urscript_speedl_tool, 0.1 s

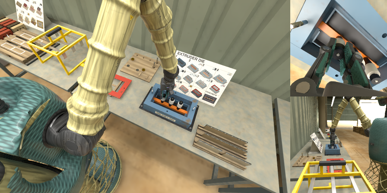R 171 746 536, 0 100 1, 100 0 -6, 21. Base. Camera 863, 4 82 57, 100 -5 0

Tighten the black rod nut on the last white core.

speedl(in_tool([0.000, 0.000, 0.000, 0.03, 0.00, 1.93]), a=5)
rq_move(228)
set_base([0.000, 0.000, 0.00])
